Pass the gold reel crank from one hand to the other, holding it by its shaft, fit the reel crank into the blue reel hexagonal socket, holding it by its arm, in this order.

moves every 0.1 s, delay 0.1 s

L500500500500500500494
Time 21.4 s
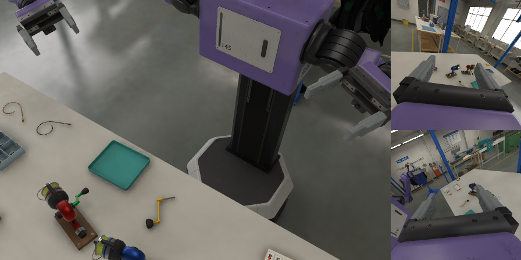C550 R420623423555507417418521447094e433630540 L559611353413507452451491587094e658667407

L497502499500500499500
L492506496501501498495
L483513492501502496500
L473521488502502493495
L463528485503503491500
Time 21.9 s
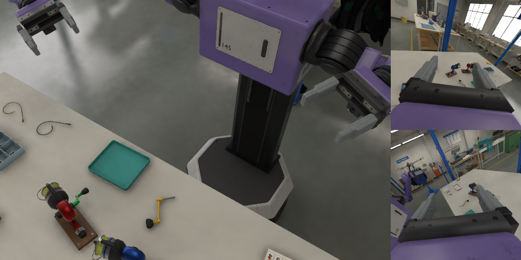C550 R420623423555507417418521447094e433630540 L553615351412511453453492588078e659663404

L455535484504503489495
L451540485504504488500
L450543488503504488495
L450545492503504488500
L451546496503503488495
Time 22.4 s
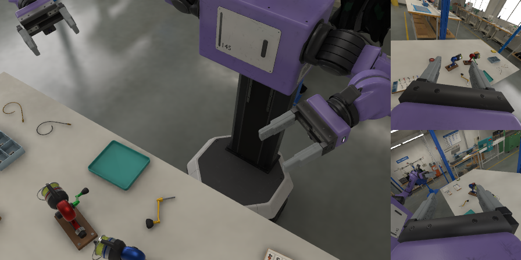C550 R420623423555507417418521447094e433630540 L532632345413529460457496590068e654646391

L452548500503503488500
L453549503504503489494
L455550508504504489500
L457551511504504488494
L460552515503504488500
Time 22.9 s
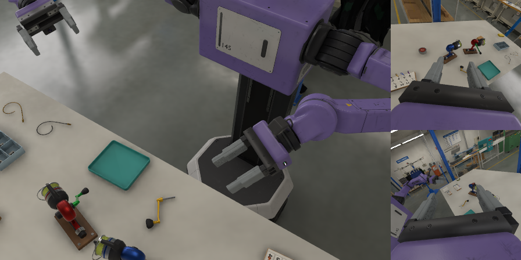C550 R420623423555507417418521447094e433630540 L511654347418547467461498592051e639629377

L463553519503504487493
L467554525504504487500e452485478
L471555529504504486492
L475555532505505486500
L477555532505505485500
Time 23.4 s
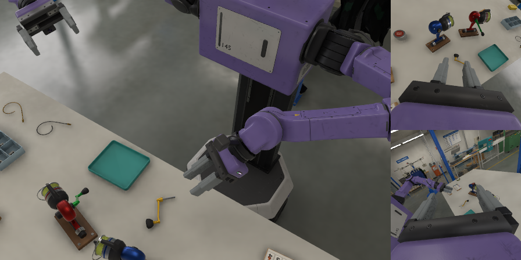C550 R420623423555507417418521447094e433630540 L496679358428565475467500595036e617622367

L478551528505505485500e448497489
L478546523504505487500e450501492
L481536516503504489500
L486526509502503492500
L491514504
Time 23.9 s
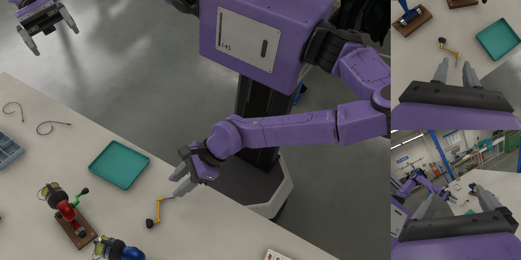C550 R420623423555507417418521447094e433630540 L487698367441579484474500597036e596621364

hold
hold
hold
L498504500501500500489
L495509500501500500484
L491517499
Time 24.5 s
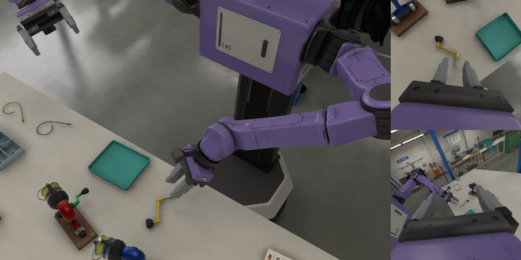C550 R420623423555507417418521447094e433630540 L486700367442580485474500597023e593622364

L489522497
L489522498
L492518498
L495512499
L498508499
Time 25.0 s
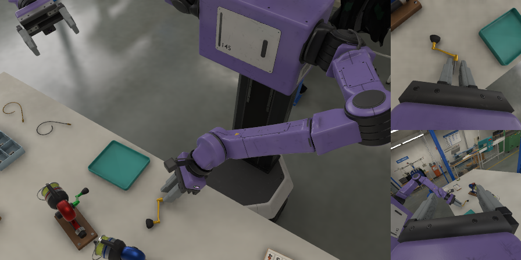C550 R420623423555507417418521447094e433630540 L481709367442580485474499597020e587626364

hold
hold
hold
L500500500500500500480
hold
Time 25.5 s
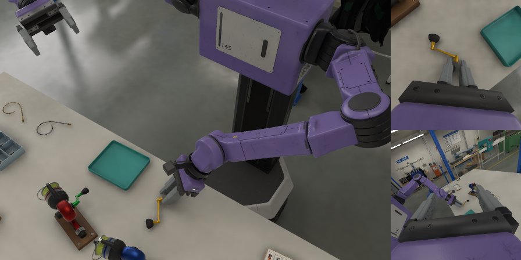C550 R420623423555507417418521447094e433630540 L481710366442580485474499597018e586626364

hold
hold
hold
hold
R502501499499499502494 L500498500
R505504497498498504488 L500496500e501500500
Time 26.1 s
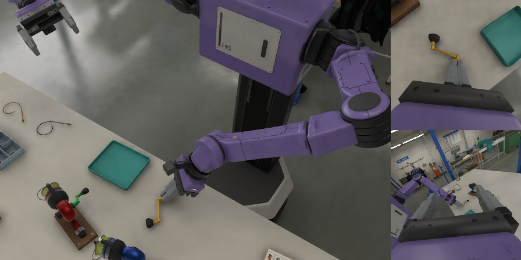C550 R420623423555507417418521447088e433630539 L481710366442580485474499597003e586626364

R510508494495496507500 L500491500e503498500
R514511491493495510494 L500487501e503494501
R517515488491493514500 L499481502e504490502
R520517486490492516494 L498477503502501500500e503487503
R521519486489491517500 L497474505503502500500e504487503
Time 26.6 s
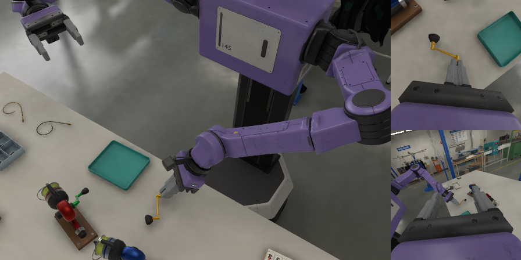C550 R426629418561508421421501439070e431628536 L481704367441580485475499597003e588623364

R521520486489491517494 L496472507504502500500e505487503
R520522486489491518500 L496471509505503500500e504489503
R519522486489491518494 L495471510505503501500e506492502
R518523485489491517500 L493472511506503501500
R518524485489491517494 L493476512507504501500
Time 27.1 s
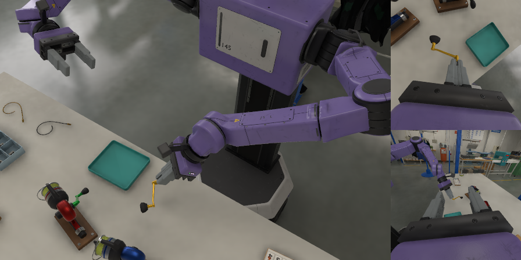C550 R435638412569514429435469431058e429624528 L479691371441580494478492597003e590619365

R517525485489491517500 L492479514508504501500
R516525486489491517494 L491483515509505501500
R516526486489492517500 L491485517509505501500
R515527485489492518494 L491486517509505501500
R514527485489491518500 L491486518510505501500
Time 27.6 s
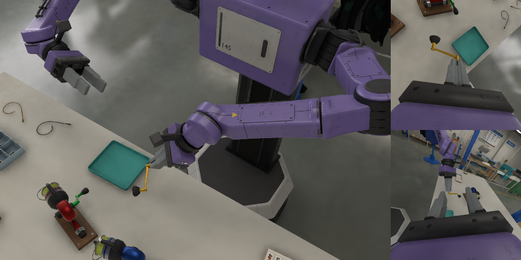C550 R442650405574521436457442431040e428623519 L475683378440579508485479597003e589620365

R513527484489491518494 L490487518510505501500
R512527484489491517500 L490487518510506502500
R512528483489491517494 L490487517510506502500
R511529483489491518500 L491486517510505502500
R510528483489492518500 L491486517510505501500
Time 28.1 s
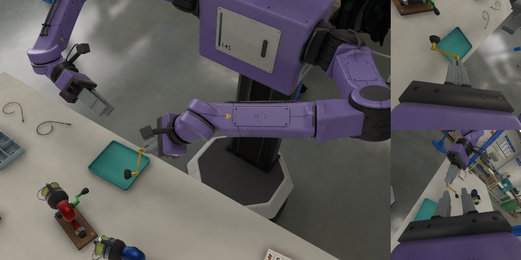C550 R448662397575531442485422439028e427623507 L471677386440576526494464593003e586624364

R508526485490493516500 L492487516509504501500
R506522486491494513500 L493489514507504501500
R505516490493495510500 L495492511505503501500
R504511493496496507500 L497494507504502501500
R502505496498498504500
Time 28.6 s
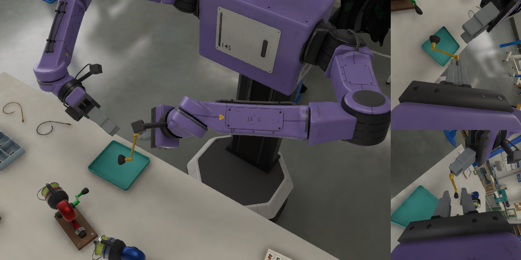C550 R451672392574539445507414449028e427624500 L468673392441572537500454589003e584626364

L500499501501501500500
R500501500 L500500500
hold
hold
R501501500500501498500
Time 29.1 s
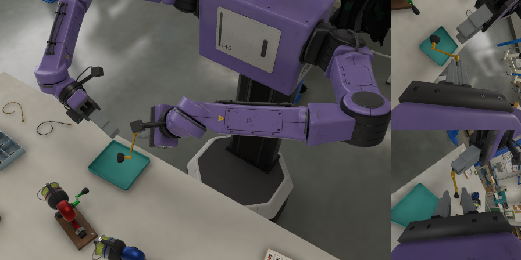C550 R451672391574540445509414449028e427624499 L468672392441571538500453588003e583626364

R503503499500503496494
R508507495499504494500
R512510492499504493495
R518511487499503494500
R522511484 L500500500
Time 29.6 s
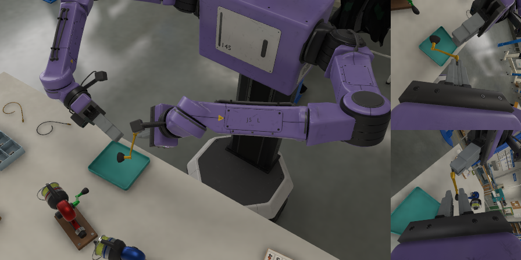C550 R455676389574533442499414450017e426627498 L467672392441571538500453588003e583626364

R522510483
R518508486
R512505491
R507503495
R503501498
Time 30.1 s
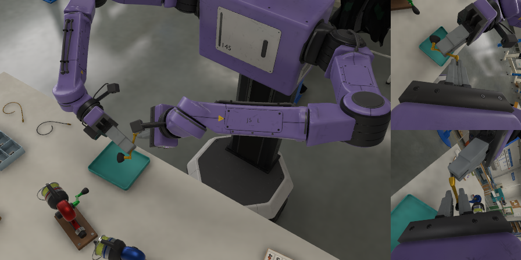C550 R462679383574532441498413450017e427629493 L468672392441571538500453588003e583626364

hold
hold
R501500500500500500483
hold
hold
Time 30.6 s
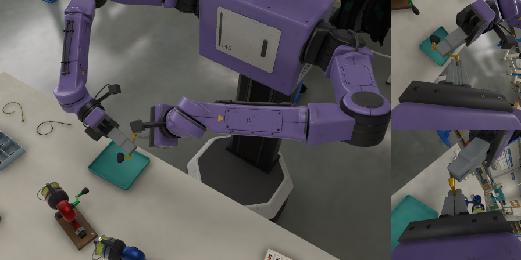C550 R462679383574532441498413450006e427629492 L468672392441571538500453588003e583626364

hold
hold
hold
L500500500500500500515
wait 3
L502498499500500500505
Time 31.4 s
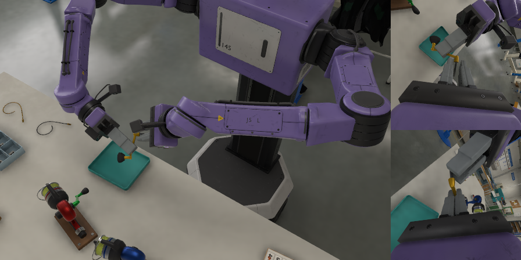C550 R462679383574532441498413450006e427629492 L468672392441572538500453588018e583626364

L504495498
R500500499500501499500 L510489494500499500504
R501500498501503498500 L516483489499499500500
R502501495503505496500 L524478483498499500504
R504502492505509494500 L531475477496499500500
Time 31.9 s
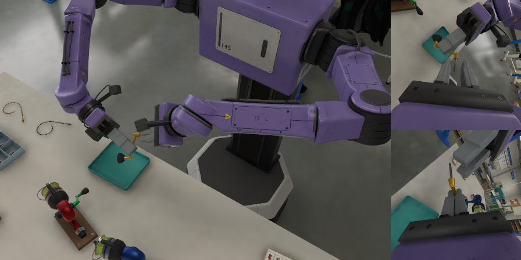C550 R463679382573531439494414449006e427629492 L473667388441572537499454589031e589624364

R505503488506512492500 L538474471495497500505
R507504485507515490500 L542475466493496500500e543494503
R507504484508516489500 L544477464492496500504e544499504
R507505484508517489500 L545478462491496500500
R507505484508517489500 L543480463491496500500
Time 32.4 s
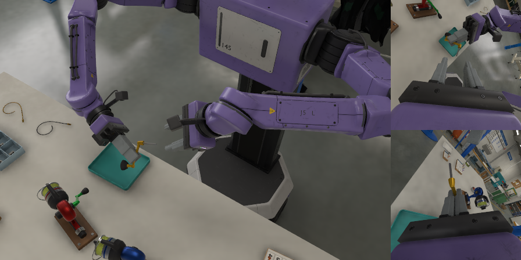C550 R465681375563528428470423444006e427630491 L491656373438575525495464593040e608622365

R506506484508517488500 L539481467492496500500
R506505484508517488500 L532485474494497499500
R506506484509517488500 L523489481495497499500
R506506484509518488500 L514494488
R506506485509518488500
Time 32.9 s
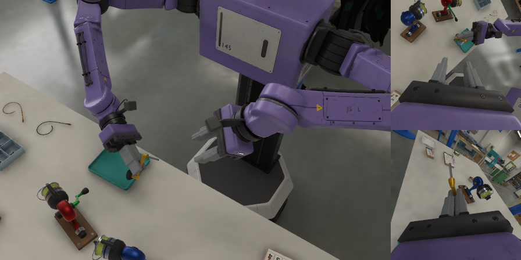C550 R468684368548528417442439446006e427635489 L504650362437576515490473596040e620622368

R506506485508517488500
R506506485508517489500
R506507485508517489500
R505506485508518489500
R505506485508517488500e507535490
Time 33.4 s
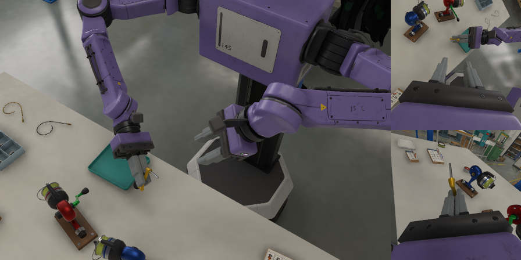C550 R471687361530533411420458458006e427649487 L504650362437577515489473596040e620622368

R505506485508517488500
R505506485508518488500
R506506486508518488500
R506507486508518488500
R506507486508517489500
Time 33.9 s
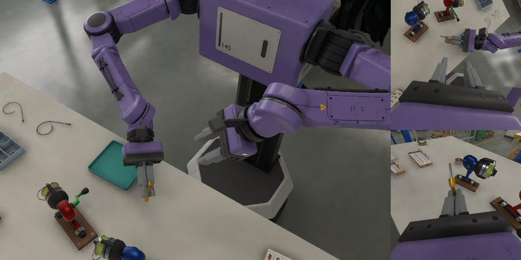C550 R473690354513541409405479477006e432659480 L504650362438577515489473596040e620622368

R507507486508517489500
R507507486509517489500
R507507486509517488500
R507507487509517488500
R506508487508517489500
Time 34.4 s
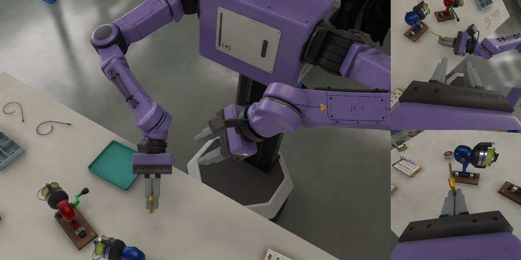C550 R476693348498552414400499502006e438662469 L504650362438577515489473596040e620622368

R503509485508517489500
R500510484508517489500
R497511483508516489500
R496510485507513491500
R495508487505510493500
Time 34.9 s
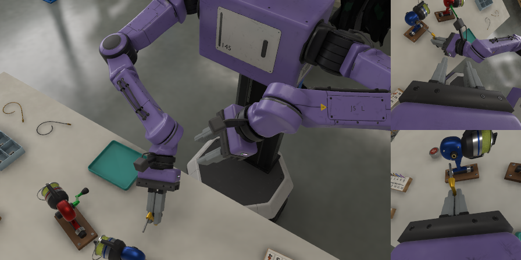C550 R476698341487563423405514527006e447662459 L504650362438577515489473596040e620622368

R496505491503507496500
hold
R499500498
R499500500500500500500
hold
hold
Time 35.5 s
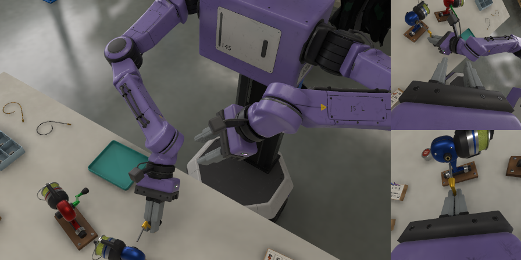C550 R475700338485566426407517533006e450662456 L504650362437577515489473596040e620622368

R500500500
R500500498500500499500
R500500496500499499500
R499500494500498499500
R499500493500498499500
R499500493
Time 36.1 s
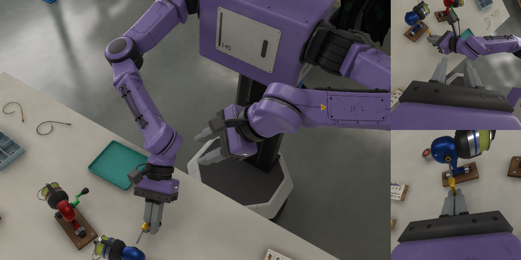C550 R475700337487566426407517532006e450662455 L504650362437577515489473596040e620622368

R499500494
R498499494
R498499494
R498499494
R498500494
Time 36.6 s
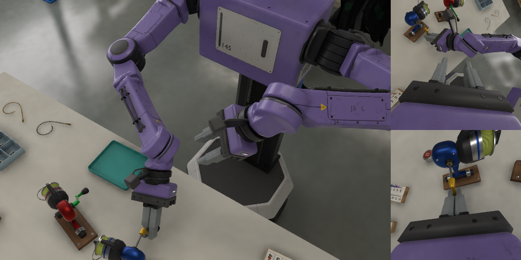C550 R474700334488566426407518531006e452662453 L504650362437577515489473596040e620622368

R498500494
R498500494
R497500494
R497500493
R497500493
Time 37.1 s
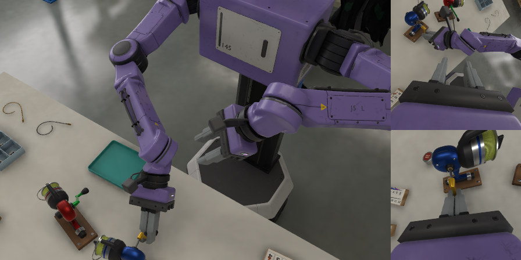C550 R473700331488566426407518531006e454661452 L504650362437577515489473596040e620622368

R498500493
R498500494
R497500493
R497500493
R497500493
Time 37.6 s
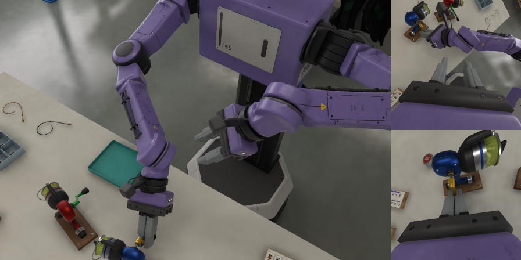C550 R472700328488566426407518531006e457661450 L504650362437577515489473596040e620622368

R497500493
R497500494
R498500495
hold
hold
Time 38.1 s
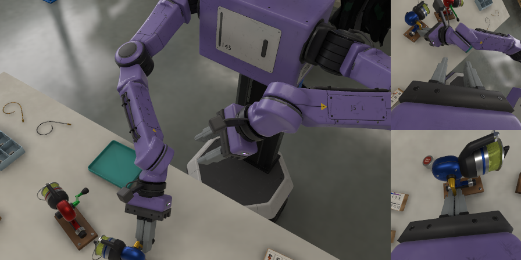C550 R472700326488566426407518531006e459660448 L504650362437577515489473596040e620622368

hold
R500501499500500500500
hold
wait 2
R500500500
L500500499
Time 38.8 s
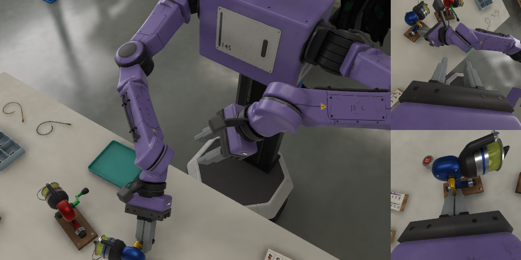C550 R472700326488566426407518532006e458660448 L504650362437577515489473596040e620622368

hold
hold
R500500500500500500510
R500500500500500500509
hold
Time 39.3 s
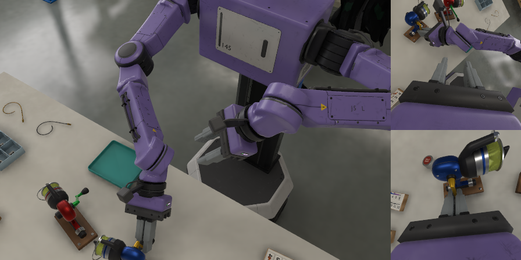C550 R472700326488567426407518532016e458660448 L504650362437577515489473596040e620622368

hold
R500499500500500500504
R500497501499500500500
R500494504499500500505
R500489511
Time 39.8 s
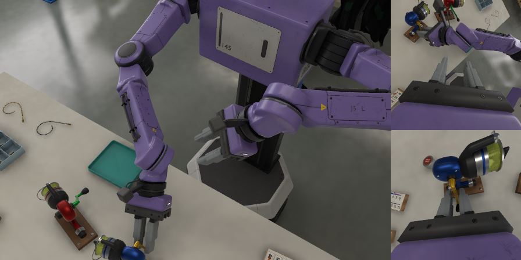C550 R472699327488566426407518532024e458660449 L504650362437577515489473596040e620622368

R502483517500500500506
R503476523
R504469526500500500506
R504463528
R504460528
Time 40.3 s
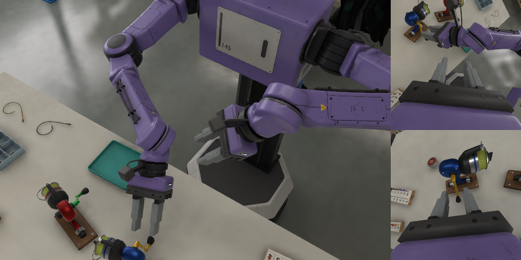C550 R473688337488566426407518532036e448656455 L504650362437577515489473596040e620622368

R504461525
R504465521
R503473516
R502482511
R501490506
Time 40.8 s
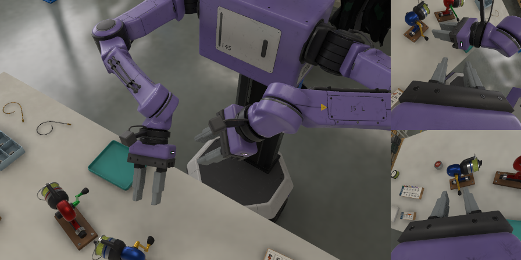C550 R474674346488566426407518531036e442648460 L504650362437577515489473596040e620622368

hold
hold
hold
hold
R500500500
